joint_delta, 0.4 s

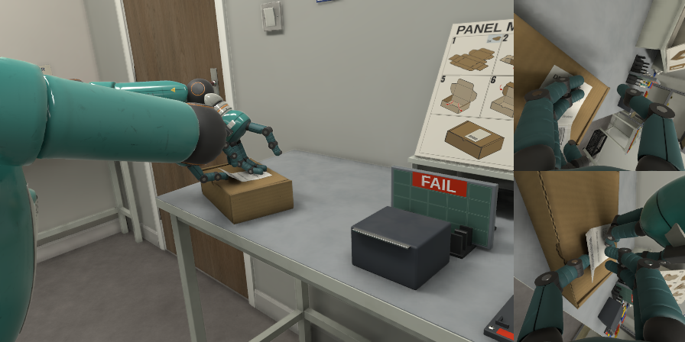R joints 88 14 -72 84 20 -100 99, 578 51 903, 76 -22 -61, 58 -19 79, 19, tips 0 -21 146, 12 15 147, -12 16 147. L joints 84 38 -62 62 -78 49 -38, 667 9 904, 28 -66 -70, 28 -64 71, 48, tips 0 35 146, 12 -30 146, -12 -30 146. Torso joints 453. Base. Camera 28 -726 1192, 60 74 -31, 75 -65 -9

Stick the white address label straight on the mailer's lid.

R505499507523502474504498t500502500i500500500m500500500 L492499499498500499494525t500500500i500473501m500476500 T499 B500500500
